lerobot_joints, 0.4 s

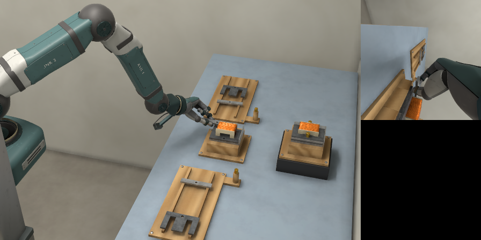R joints 40 61 95 -40 -60, 572 -456 69, 11 -77 -62, 99 7 9, 3, tips 16 33 124, 16 58 125, 7 45 63. Torso joints 739. Base. Camera -852 -782 1082, 79 24 -57, 29 -96 0
{"j1.pos": 39.9, "j2.pos": 61.2, "j3.pos": 95.5, "j4.pos": -40.2, "j5.pos": -60.2, "grip.pos": 3, "thumb_x.pos": 15.6, "thumb_y.pos": 33.0, "thumb_z.pos": 123.6, "index_x.pos": 15.8, "index_y.pos": 57.7, "index_z.pos": 124.9, "middle_x.pos": 6.7, "middle_y.pos": 44.9, "middle_z.pos": 63.0, "t1.pos": 738.6, "forward.pos": 0.0, "left.pos": 0.0, "turn_left.pos": 0.0}

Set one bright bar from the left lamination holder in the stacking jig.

{"j1.pos": 40.1, "j2.pos": 62.7, "j3.pos": 95.1, "j4.pos": -41.4, "j5.pos": -60.6, "grip.pos": 0, "thumb_x.pos": 18.3, "thumb_y.pos": 56.8, "thumb_z.pos": 114.2, "index_x.pos": 20.8, "index_y.pos": 34.4, "index_z.pos": 114.2, "middle_x.pos": 6.6, "middle_y.pos": 45.0, "middle_z.pos": 63.0, "t1.pos": 738.6, "forward.pos": -0.1, "left.pos": 0.0, "turn_left.pos": 0.0}
